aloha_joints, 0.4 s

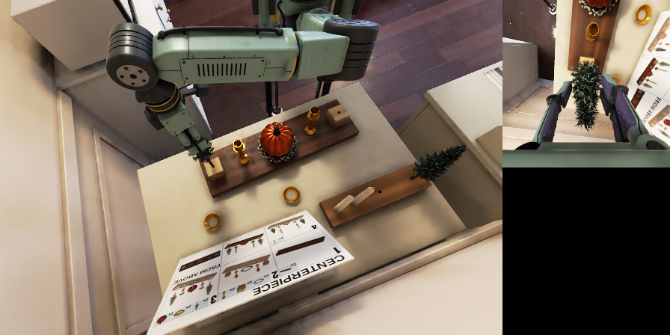R joints -22 118 76 87 -118 -103 -23, 665 -236 267, 0 0 -100, 76 65 0, 49. Torso joints 618. Base. Camera 906 7 754, -34 -16 -93, -15 98 -12
[-0.382, 2.060, 1.330, 1.525, -2.062, -1.804, -0.401, 0.41, 0.618, 0.000, 0.000, 0.000]

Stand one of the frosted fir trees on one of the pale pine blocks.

[-0.389, 2.037, 1.339, 1.558, -2.045, -1.782, -0.414, 0.25, 0.618, 0.000, 0.000, 0.000]
